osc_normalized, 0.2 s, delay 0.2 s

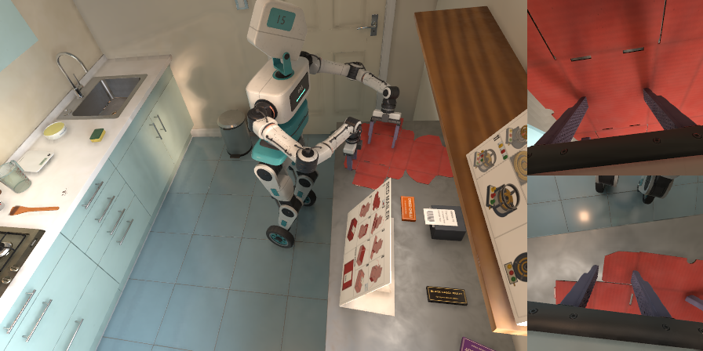R 422 -57 25, 0 7 -100, -4 100 7, 64. L 514 126 19, 2 -44 -90, 100 4 0, 108. Base. Camera 764 -1188 1279, -43 53 -73, 87 47 -17

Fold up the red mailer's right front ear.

[-0.002, -0.130, 0.003, 0.000, 0.000, 0.000, 0.00, -0.007, -0.175, 0.007, 0.000, 0.000, 0.000, -0.69, 0.000, 0.000, 0.000]
